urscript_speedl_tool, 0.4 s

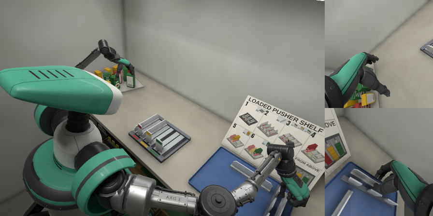R 523 683 371, -1 100 1, 73 1 -68, 16, tips 15 32 124, 23 62 126, 6 63 125, -10 40 66, -21 39 60. L -194 544 1025, 0 100 0, -76 0 -66, 96, tips 15 12 123, 21 -106 124, 4 -106 125, -13 -107 122, -28 -104 102. Base. Camera 772, 4 60 80, 100 -6 0

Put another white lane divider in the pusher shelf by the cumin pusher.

speedl(in_tool([-0.001, 0.008, 0.007, -0.01, 0.00, 0.03]), a=5) # right
rq_move(215) # right
set_thumb([0.000, 0.000, 0.000]) # right
set_index([0.000, 0.000, 0.000]) # right
set_middle([0.000, 0.000, 0.000]) # right
set_ring([0.000, 0.000, 0.000]) # right
set_little([0.000, 0.000, 0.000]) # right
speedl(in_tool([0.000, 0.000, 0.000, 0.00, 0.00, 0.00]), a=5) # left
rq_move(0) # left
set_thumb([0.000, 0.000, 0.000]) # left
set_index([0.000, 0.000, 0.000]) # left
set_middle([0.000, 0.000, 0.000]) # left
set_ring([0.000, 0.000, 0.000]) # left
set_little([0.000, 0.000, 0.000]) # left
set_base([0.000, 0.000, 0.000])
